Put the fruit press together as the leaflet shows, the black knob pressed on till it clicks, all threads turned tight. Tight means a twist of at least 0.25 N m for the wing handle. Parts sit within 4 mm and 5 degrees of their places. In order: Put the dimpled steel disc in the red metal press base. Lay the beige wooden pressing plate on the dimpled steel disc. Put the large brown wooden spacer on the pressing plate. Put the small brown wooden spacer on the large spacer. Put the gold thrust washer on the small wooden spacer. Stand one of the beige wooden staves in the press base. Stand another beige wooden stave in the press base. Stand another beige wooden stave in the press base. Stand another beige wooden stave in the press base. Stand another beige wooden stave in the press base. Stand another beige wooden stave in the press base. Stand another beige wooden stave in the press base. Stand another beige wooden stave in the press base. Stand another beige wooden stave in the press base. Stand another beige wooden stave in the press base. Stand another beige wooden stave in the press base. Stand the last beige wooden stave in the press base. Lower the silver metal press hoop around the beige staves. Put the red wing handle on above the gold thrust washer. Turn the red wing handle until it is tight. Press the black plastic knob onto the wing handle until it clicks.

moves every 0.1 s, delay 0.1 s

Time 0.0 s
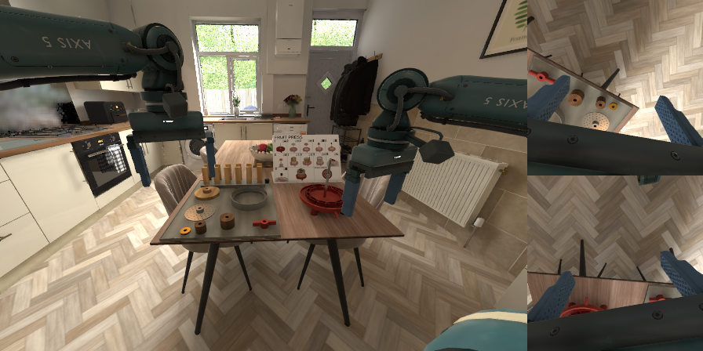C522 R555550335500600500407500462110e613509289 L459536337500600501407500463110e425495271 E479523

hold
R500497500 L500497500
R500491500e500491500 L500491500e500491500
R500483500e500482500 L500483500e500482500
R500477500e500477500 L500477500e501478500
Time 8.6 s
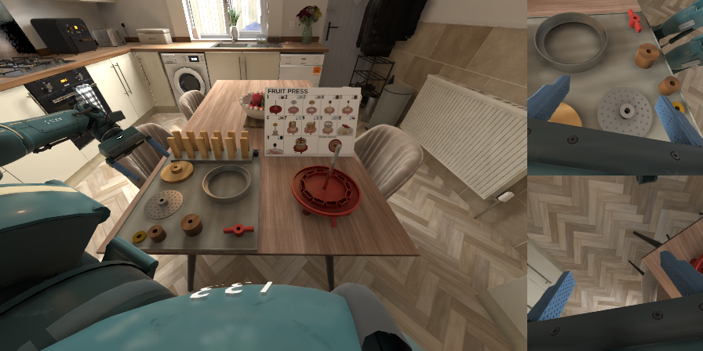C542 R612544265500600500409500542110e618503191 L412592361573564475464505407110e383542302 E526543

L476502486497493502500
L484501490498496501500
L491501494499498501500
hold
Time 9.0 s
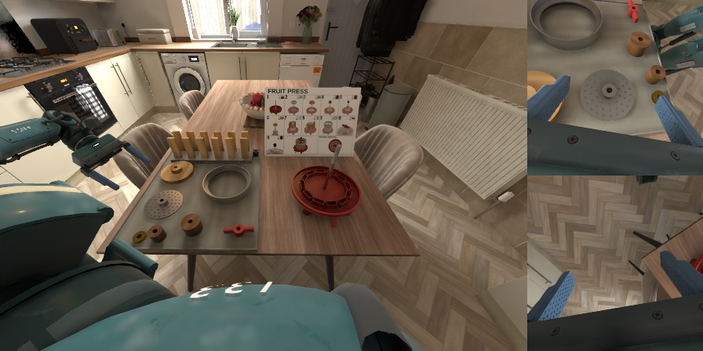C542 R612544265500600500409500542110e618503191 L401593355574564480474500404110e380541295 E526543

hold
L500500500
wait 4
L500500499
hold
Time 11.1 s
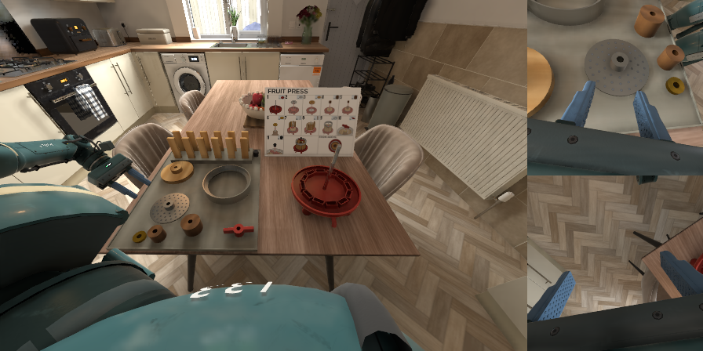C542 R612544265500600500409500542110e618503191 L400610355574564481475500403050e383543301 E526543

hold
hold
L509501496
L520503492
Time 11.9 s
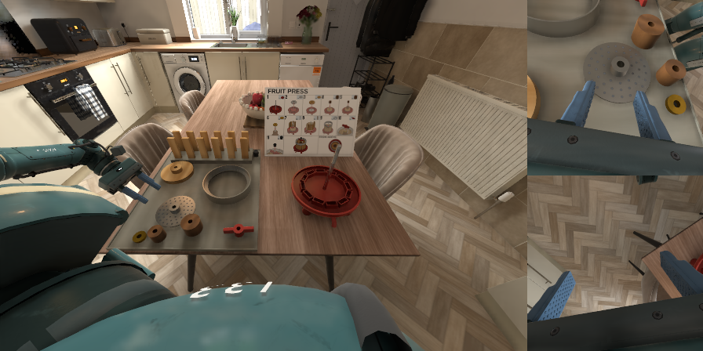C542 R612544265500600500409500542110e618503191 L412612350574564481475500403050e379541294 E526543

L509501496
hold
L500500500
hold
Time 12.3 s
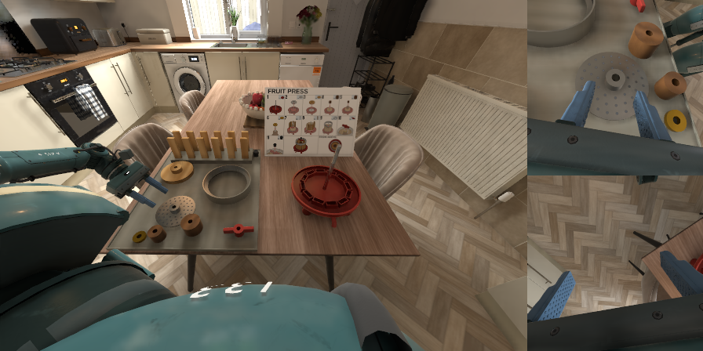C542 R612544265500600500409500542110e618503191 L417613348574564481475500403050e379541292 E526543

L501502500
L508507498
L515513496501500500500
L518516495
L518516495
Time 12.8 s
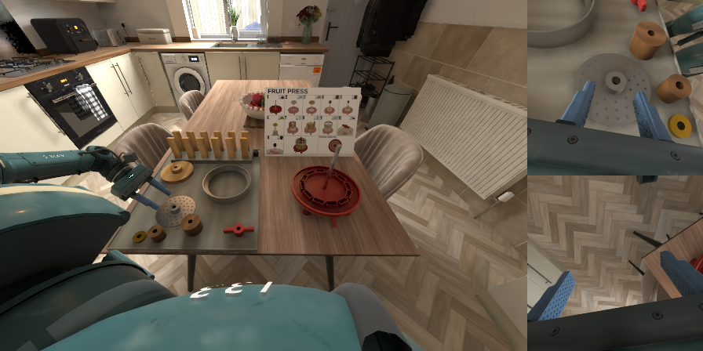C542 R612544265500600500409500542110e618503191 L420616347574564481475500403050e379541293 E526543

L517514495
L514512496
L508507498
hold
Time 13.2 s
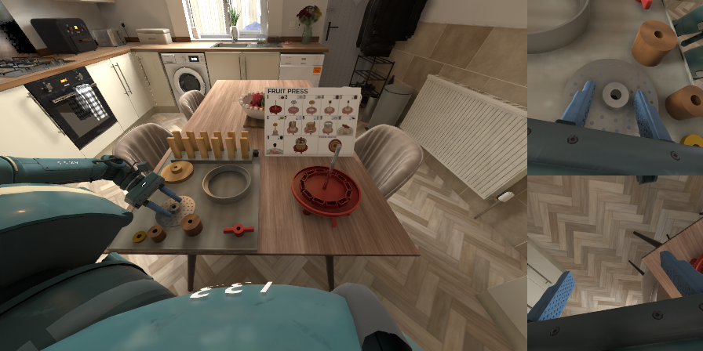C542 R612544265500600500409500542110e618503191 L428622345574564481475501403050e380542295 E526543

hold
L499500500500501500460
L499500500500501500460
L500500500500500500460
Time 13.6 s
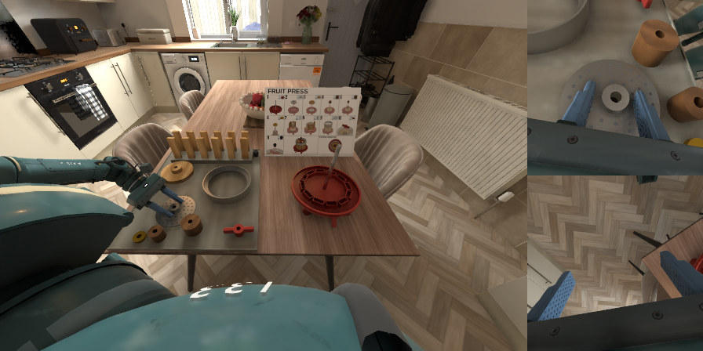C542 R612544265500600500409500542110e618503191 L428623345574564481474501403044e380542295 E526543

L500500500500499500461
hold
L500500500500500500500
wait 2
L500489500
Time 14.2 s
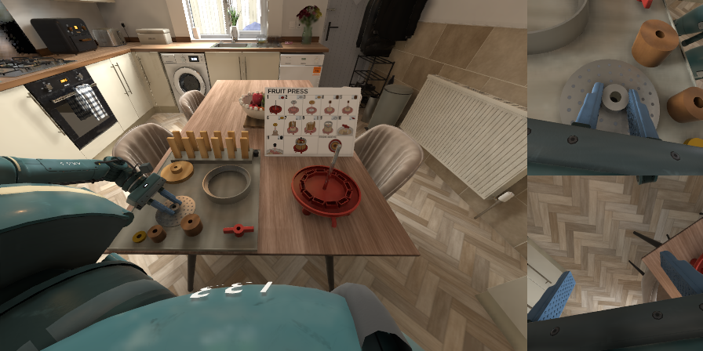C542 R612544265500600500409500542110e618503191 L428623345574564481475501403031e380542295 E526543

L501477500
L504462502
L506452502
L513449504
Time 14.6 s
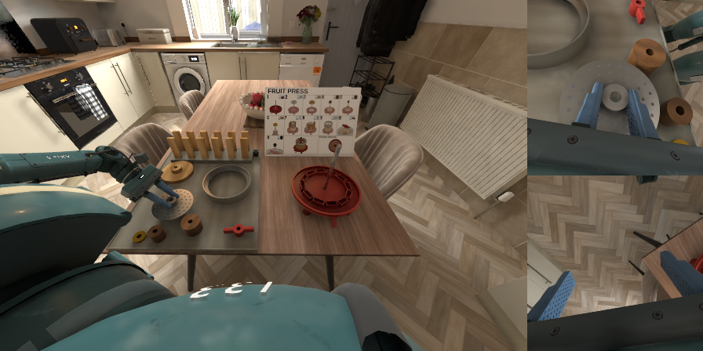C542 R612544265500600500409500542110e618503191 L429611345574565481475501403031e378540291 E526543

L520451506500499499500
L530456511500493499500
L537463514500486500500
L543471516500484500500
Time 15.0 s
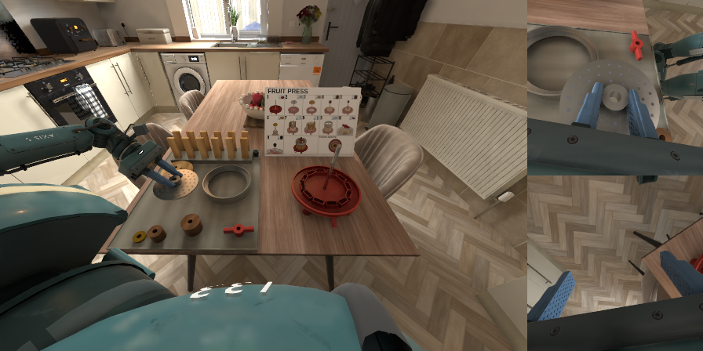C542 R613544265500600500409500542110e618503191 L439591349575565487482501402031e376538286 E526543

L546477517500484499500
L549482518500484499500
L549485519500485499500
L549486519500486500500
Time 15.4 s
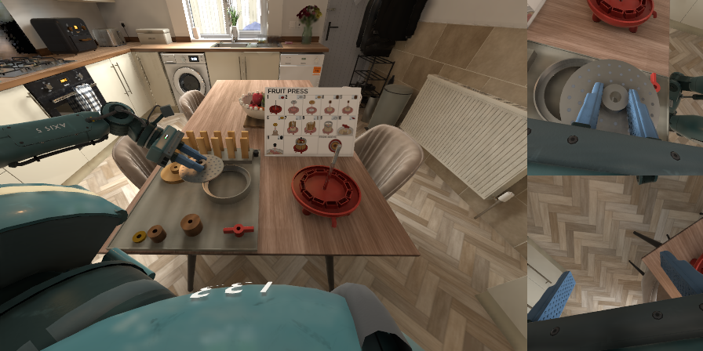C542 R612544265500600500409500542110e618503191 L460582356576565505506500400031e377538289 E526543

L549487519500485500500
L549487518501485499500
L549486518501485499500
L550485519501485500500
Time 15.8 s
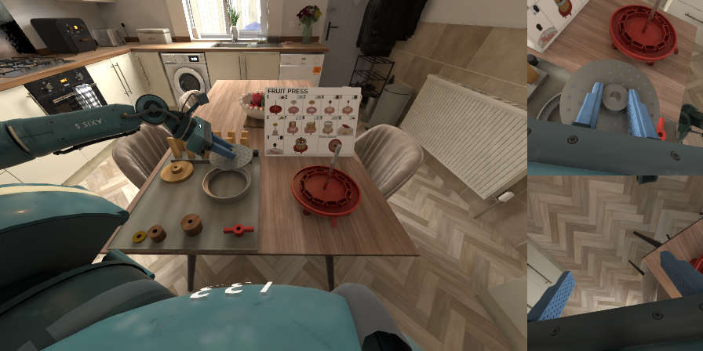C542 R612544265500600500409500542110e618503191 L481577364573565521528500404031e382540301 E526543

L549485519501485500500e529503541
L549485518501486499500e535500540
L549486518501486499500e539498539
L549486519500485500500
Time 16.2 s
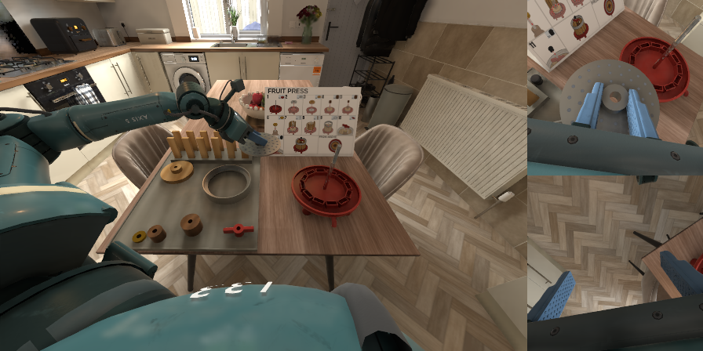C542 R612544265500600500409500542110e618503191 L503570372567565537548501412031e395542318 E526543

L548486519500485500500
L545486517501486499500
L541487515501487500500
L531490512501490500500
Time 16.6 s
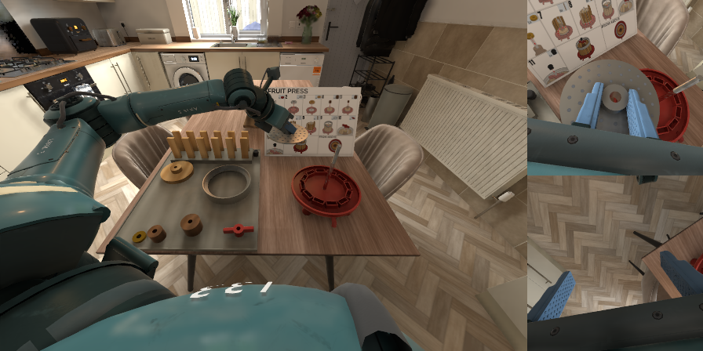C542 R612544265500600500409500542110e618503191 L523565379558565550565500424031e415541333 E526543

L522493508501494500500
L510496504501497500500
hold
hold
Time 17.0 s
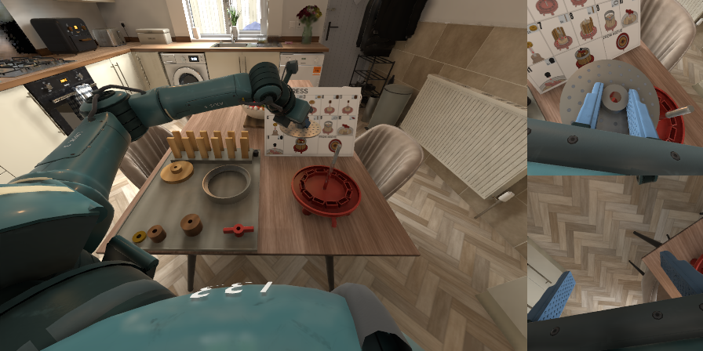C542 R612544265500600500409500542110e618503191 L531563382553565555571500430031e428539338 E526543

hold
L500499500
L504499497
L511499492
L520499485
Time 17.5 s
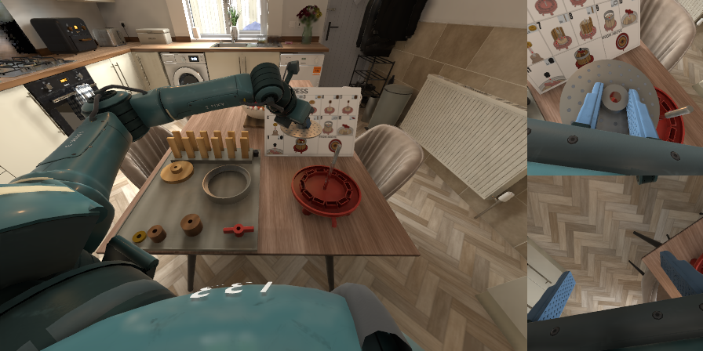C542 R612544265500600500409500542110e618503191 L532563381553565555571501430031e428539338 E526543

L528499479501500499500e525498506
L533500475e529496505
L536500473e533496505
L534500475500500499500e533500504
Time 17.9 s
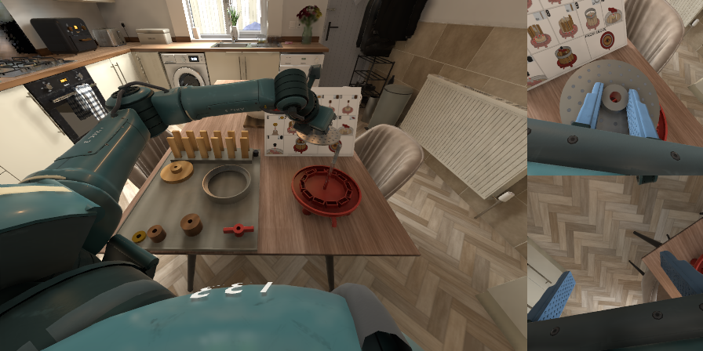C542 R612543265500600500409500542110e618502191 L545563372553564555571501430031e438537341 E526543

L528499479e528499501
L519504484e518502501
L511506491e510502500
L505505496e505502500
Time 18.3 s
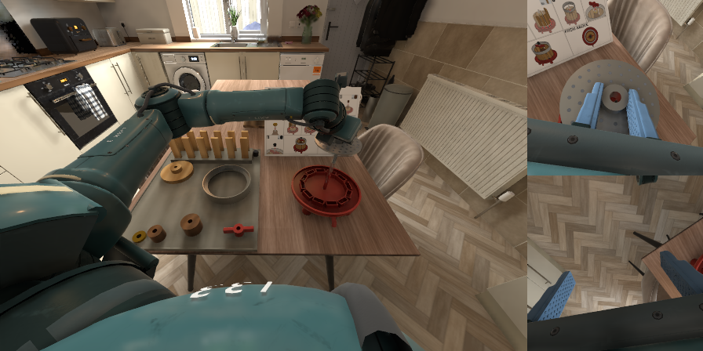C542 R612544265500600500409500542110e618504191 L555565364554563555571500430031e450540342 E526543

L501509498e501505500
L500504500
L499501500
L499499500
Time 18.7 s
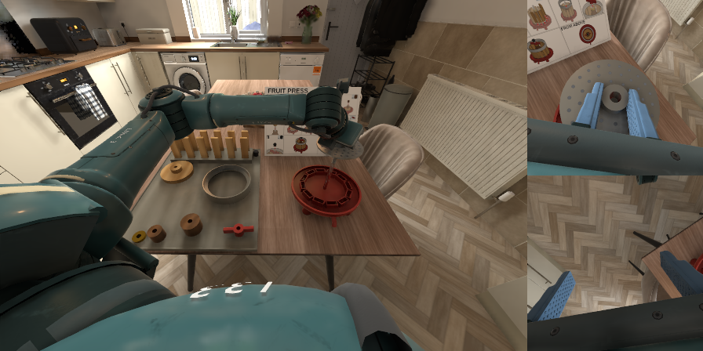C542 R612544265500600500409500542110e618503191 L556568363554564555571500430031e452540342 E526543

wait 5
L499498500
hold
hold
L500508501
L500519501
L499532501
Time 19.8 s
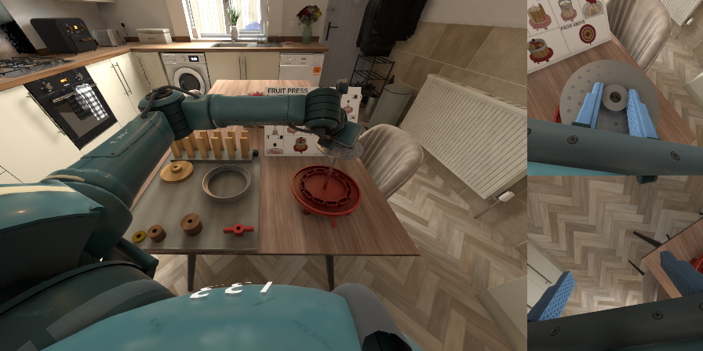C542 R612544265500600500409500542110e618503191 L556569363554563555571500430030e451541342 E526543

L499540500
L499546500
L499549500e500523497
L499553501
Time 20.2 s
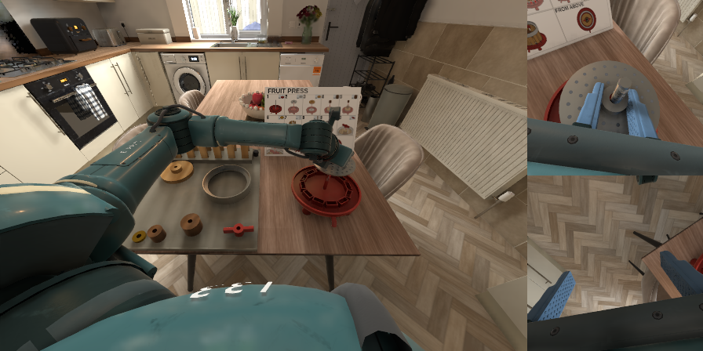C542 R612544265500600500409500542110e618503191 L557585364555563555571500430030e451550342 E526543

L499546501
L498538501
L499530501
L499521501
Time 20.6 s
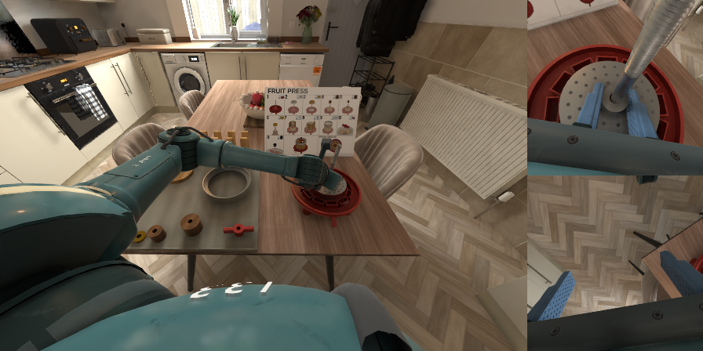C542 R612544265500600500409500542110e618503191 L557606364555563555571499430030e452560339 E526543

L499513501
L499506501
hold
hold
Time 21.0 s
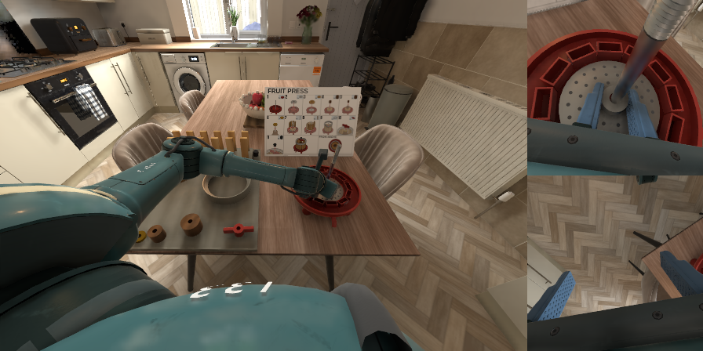C542 R612544265500600500409500542110e618503191 L557612364555563555571499430030e452564338 E526543

L499501501500500501521
hold
hold
hold
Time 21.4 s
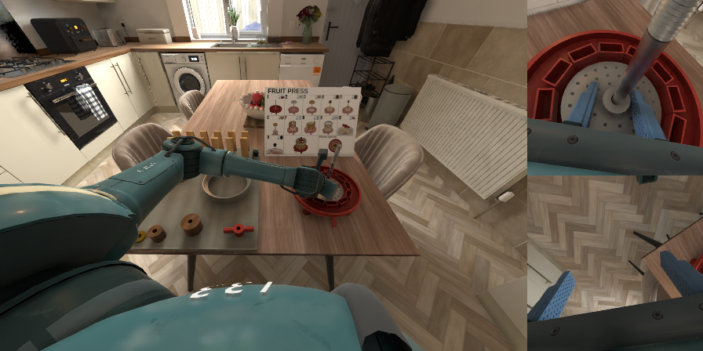C542 R612544265500600500409500542110e618503191 L557612364555563555571500430047e452564338 E526543

hold
hold
L497497496e498494502
L491490491e492493502
L482483488e482492502
